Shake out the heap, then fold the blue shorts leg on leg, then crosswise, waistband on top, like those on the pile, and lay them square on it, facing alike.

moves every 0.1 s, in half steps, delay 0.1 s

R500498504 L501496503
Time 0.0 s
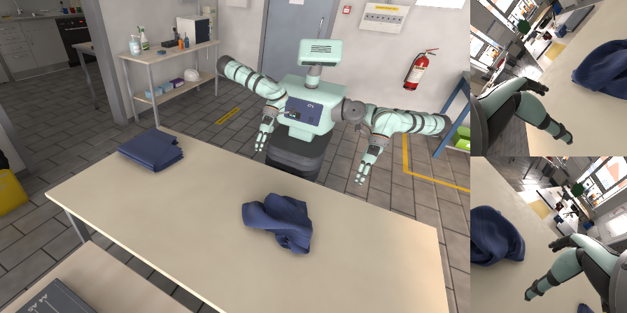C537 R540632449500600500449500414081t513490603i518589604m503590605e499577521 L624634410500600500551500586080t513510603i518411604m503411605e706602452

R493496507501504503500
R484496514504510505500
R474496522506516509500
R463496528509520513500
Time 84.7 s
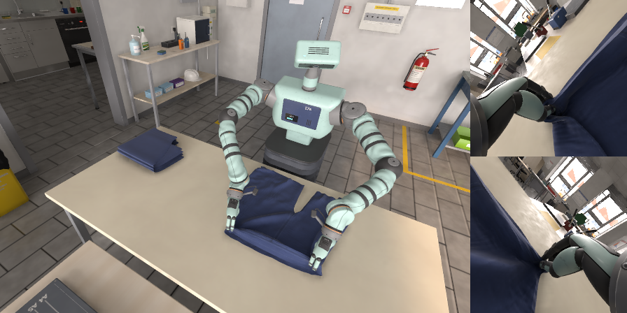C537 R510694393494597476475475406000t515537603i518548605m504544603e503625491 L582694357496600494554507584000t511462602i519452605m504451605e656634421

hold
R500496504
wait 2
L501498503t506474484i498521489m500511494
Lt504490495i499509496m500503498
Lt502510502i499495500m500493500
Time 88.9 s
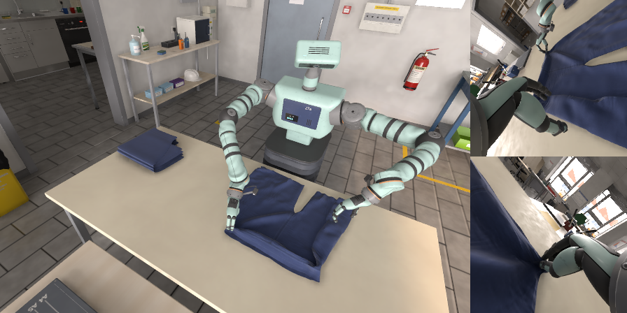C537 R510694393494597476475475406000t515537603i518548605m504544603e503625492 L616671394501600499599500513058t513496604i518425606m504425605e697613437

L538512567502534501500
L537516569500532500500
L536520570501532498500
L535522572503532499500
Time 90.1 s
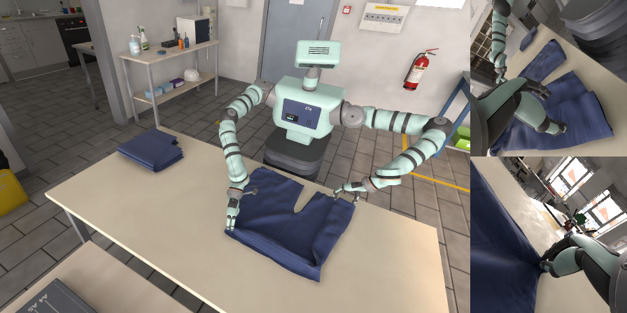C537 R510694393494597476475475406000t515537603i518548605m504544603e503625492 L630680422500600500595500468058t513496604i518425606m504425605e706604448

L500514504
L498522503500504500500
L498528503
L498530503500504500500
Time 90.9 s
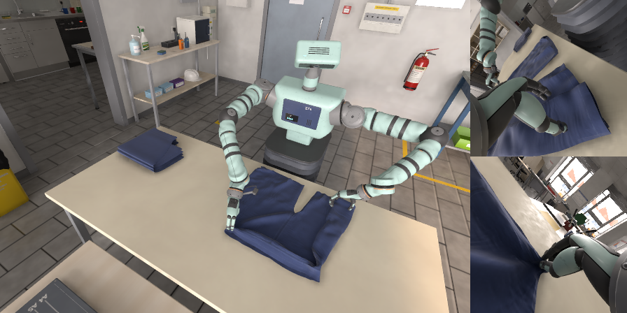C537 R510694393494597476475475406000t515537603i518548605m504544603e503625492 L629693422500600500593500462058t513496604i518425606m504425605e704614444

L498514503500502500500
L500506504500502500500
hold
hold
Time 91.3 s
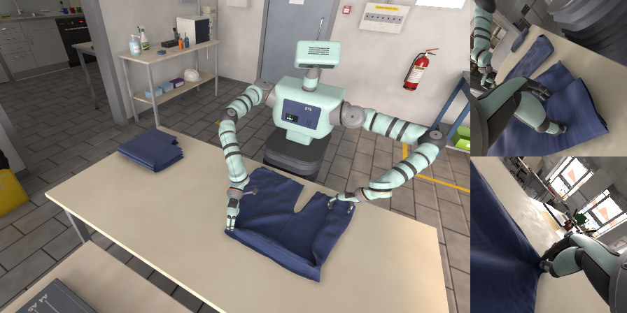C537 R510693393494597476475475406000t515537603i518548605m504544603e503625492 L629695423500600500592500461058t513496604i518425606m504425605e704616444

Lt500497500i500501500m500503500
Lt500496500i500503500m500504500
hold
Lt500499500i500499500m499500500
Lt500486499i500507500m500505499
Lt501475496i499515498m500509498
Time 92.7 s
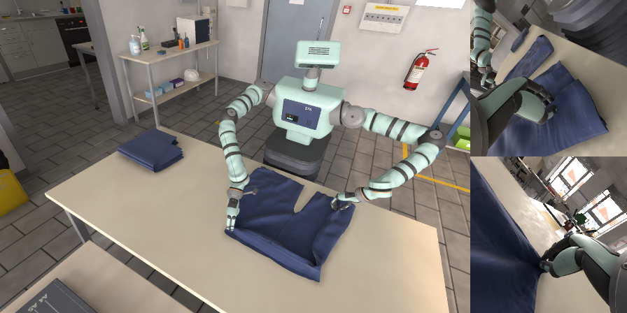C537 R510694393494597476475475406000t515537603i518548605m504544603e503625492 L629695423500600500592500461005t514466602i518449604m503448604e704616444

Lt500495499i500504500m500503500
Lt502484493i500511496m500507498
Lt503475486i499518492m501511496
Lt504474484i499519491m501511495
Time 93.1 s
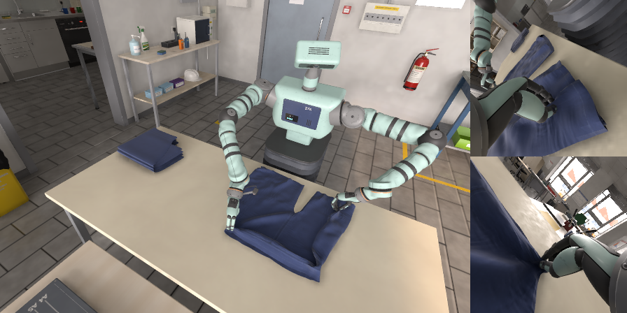C537 R510694393494597476475475406000t515537603i518548605m504544603e503625492 L629695423500600500592500461000t514462601i519452603m504453603e704616444

hold
Lt503474484i497519491m500509496
Li498520490
Lt504474483i499521490m500510496
Lt504473483
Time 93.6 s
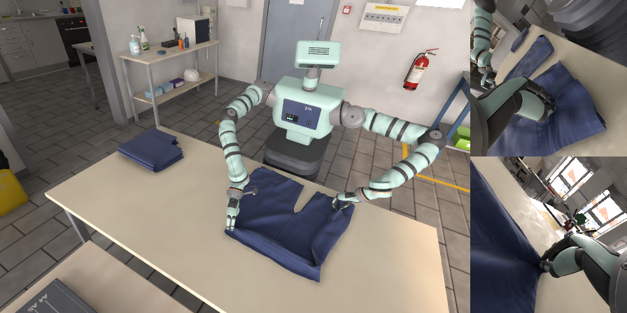C537 R510694393494597476475475406000t515537603i518548605m504544603e503625492 L629695423500600500592500461000t514461601i518452604m504454603e704616444

hold
Li498522489m500511495
L502492501t504472482
L502482501
L504468498
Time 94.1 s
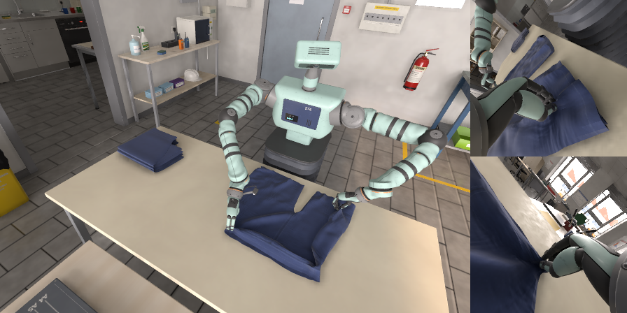C537 R510694393494597476475475406000t515537603i518548605m504544603e503625492 L629694422501600500592500461000t515462602i519452605m507455604e704614444

L509456494i497522488
L515454491
L520458487
L526466481m497511494
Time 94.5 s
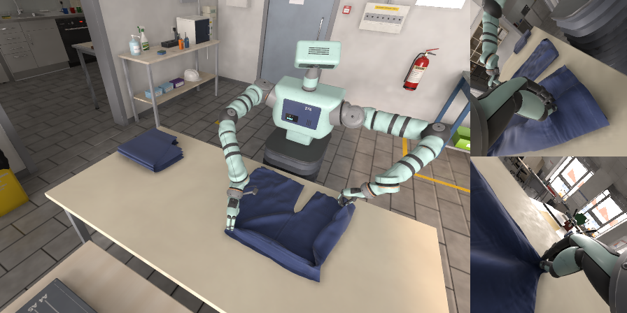C537 R510693393494597476475475406000t515537603i518548605m504544603e503625492 L633685420501600500592499461000t515462602i519452605m507455604e705607446

L533474478
L537480476
L537484476t504471482i498523488m501510495
L538490474t504471481
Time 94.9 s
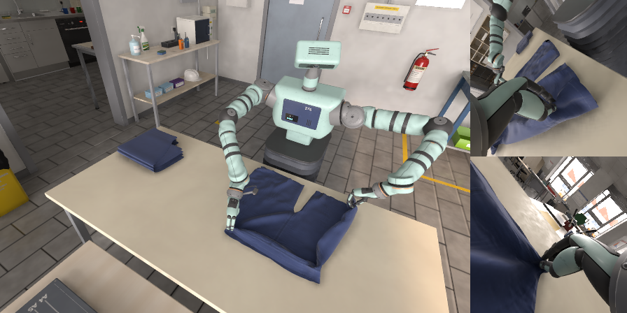C537 R510694393494597476475475406000t515537603i518548605m504544603e503625492 L640681414500600500592500461000t514461602i518452605m502458603e706603449

L538496474i498524487
L536504473t504471481m503509495
L533514474
L531522477
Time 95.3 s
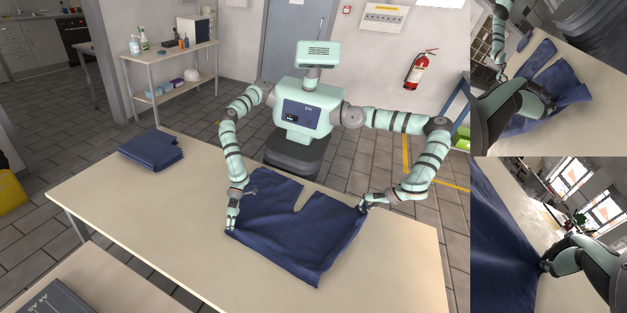C537 R510694393494597476475475406000t515537603i518548605m504544603e503625492 L648682407500600500592500461000t514460602i518451605m502458603e706605448

L529528481500498500500
L525532483i498525487
L523534486
L518530490
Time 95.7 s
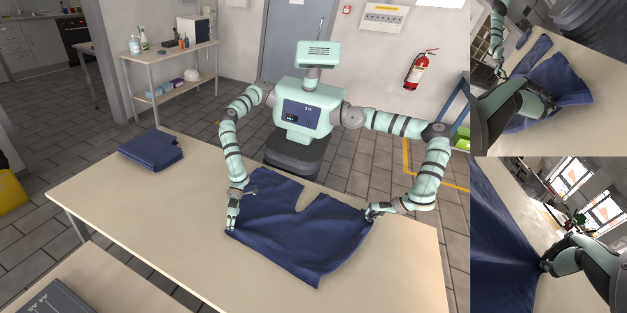C537 R510694393494597476475475406000t515537603i518548605m504544603e503625492 L654690403500600501592501462000t514460602i518451605m502458603e706611447

L512524493
L506512499
hold
L501496503
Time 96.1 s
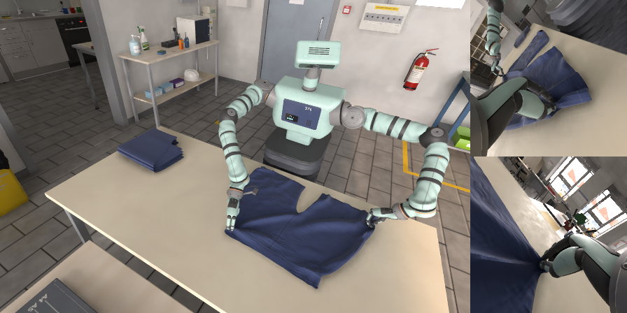C537 R510693393494597476475475406000t515537603i518548605m504544603e503625492 L656694402500600500592500462000t514460602i518451605m502458603e706614446

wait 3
Lt504473483i499524488
Lt501488493i499512494m502499499
Lt499512501i500494499m501487501
Lt499524502i500486500m501481501
Lt499527503i500485500m501482501
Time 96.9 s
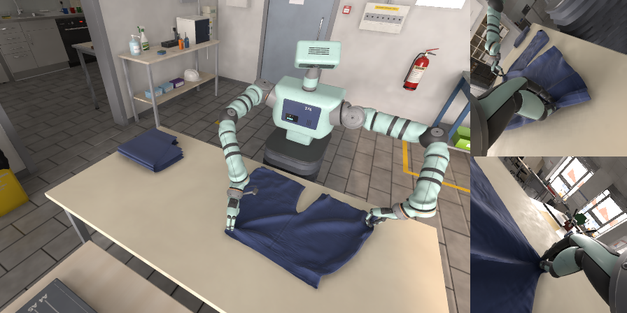C537 R510694393494597476475475406000t515537603i518548605m504544603e503625492 L656694402500600500592500462007t513468602i517447604m503448604e706614446

Lt499520502m501487501
Lt500508501i500496501m501494501
Lt500501500m500498500
Li500501500
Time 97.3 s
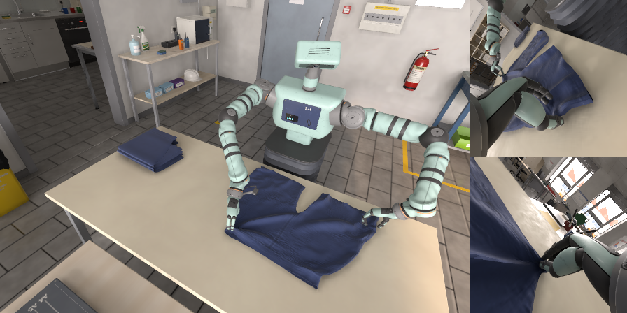C537 R510694393494597476475475406000t515537603i518548605m504544603e503625492 L656694402500600500592500462037t513485605i517436606m503436605e706614446

hold
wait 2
L517496492t500502500i500498500m500498500
L532494483t500503500i500497500m500497500
L535486482t500505500i500495500m500495500
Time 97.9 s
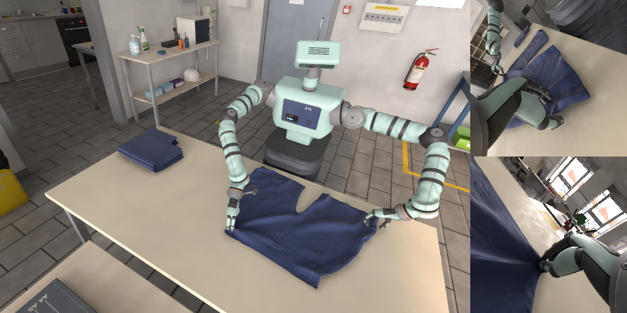C537 R510694393494597476475475406000t515537603i518548605m504544603e503625492 L660694399500600500592500462038t513486604i517435605m503435605e706614446

L530476486498502499500t500503500i500497500m500498500
L518464495t500505500i500495500m500496500e506498509
L503454502t500502500i500498500m500498500e510498514
L498450506t500504500i500496500m500496500e509492513
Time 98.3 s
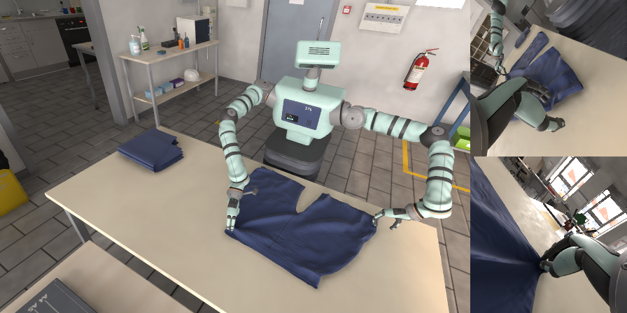C537 R510694393494597476475475406000t515537603i518548605m504544603e503625492 L664687397500600500592500461047t512491604i517430605m503431605e707612448

L497452508e509494513
L498470506e506502509
hold
hold
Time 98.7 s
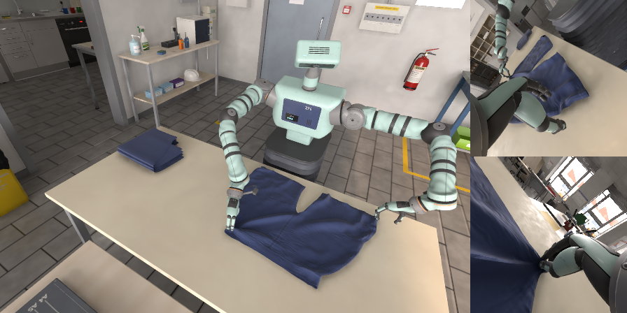C537 R510694393494597476475475406000t515537603i518548605m504544603e503625492 L663681398500600500592499461052t512493604i517428605m503428605e708611450

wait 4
L500496504
hold
hold
L481490514t500501500
L461482527499502502500t500502500i500499500m500499500
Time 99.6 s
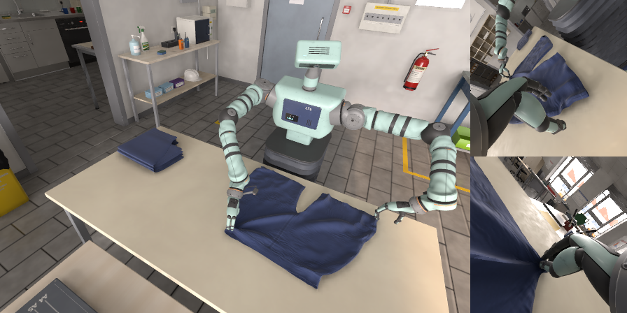C537 R510694393494597476475475406000t515537603i518548605m504544603e503625492 L663681398500600500592500461052t512493604i517428605m503428605e708610450

L441474543
L426468552500504500500i500498500m500498500
L418468557502506501500
L418472557502506501500t500502500i500498500m500498500
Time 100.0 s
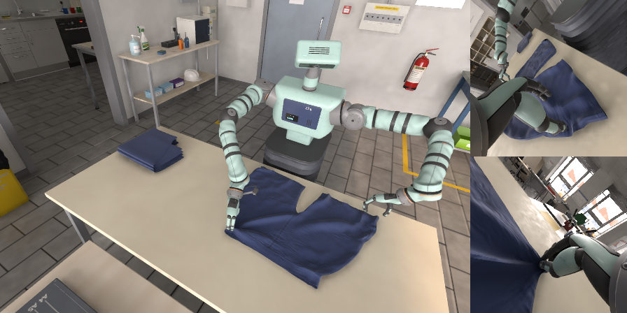C537 R510693393494597476475475406000t515537603i518548605m504544603e503625492 L649676407500600499591499458055t512495604i517427605m503427605e708604450

L420474558
L419476560499504502500
L418480561501506503500
L416482560501506503500
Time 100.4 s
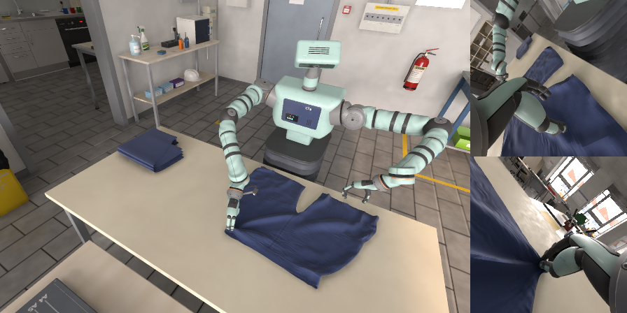C537 R510694393494597476475475406000t515537603i518548605m504544603e503625492 L631671420500600500589499455058t512496604i518425605m503426605e706608448

L416486560
L416492560502504501500
L415494562502506501500
L415496562499506502500
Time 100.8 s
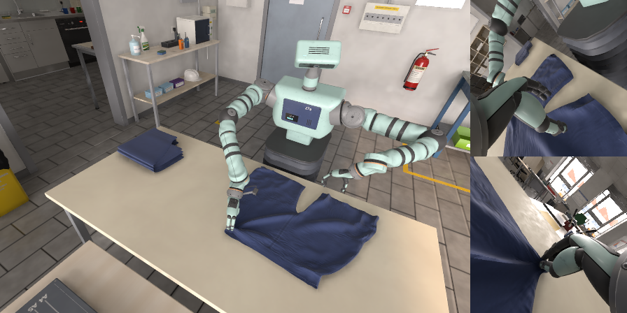C537 R510693393494597476475475406000t515537603i518548605m504544603e503625492 L612669433500600500588500452058t512496604i518425605m503426605e699621439

L418498564499504502500
L418500564502504501500
L418502564502506501500
L420504565499506502500
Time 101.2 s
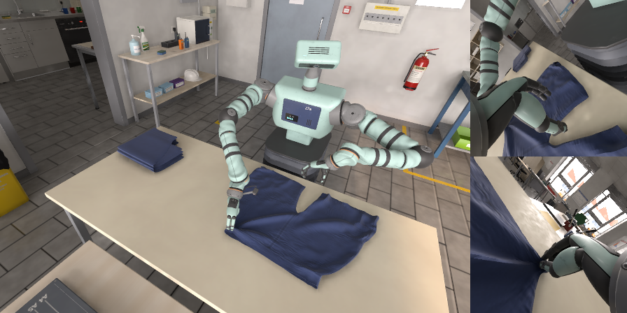C537 R510693393494597476475475406000t515537603i518548605m504544603e503625492 L594670446500600500586500449058t512496604i518425605m503426605e682631429

L422506566499504502500
L422508566499504502500
L422512566500504500500
L422514566502504501500
